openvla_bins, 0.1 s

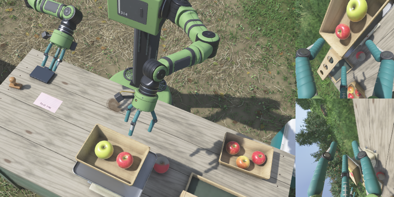R -400 -132 1205, -41 91 0, -12 -6 99, 40. L -45 109 1059, -30 89 36, -65 -46 60, 96. Camera 1318, 6 -52 -85

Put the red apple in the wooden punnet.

128 128 128 128 128 128 101 131 122 129 128 128 128 255
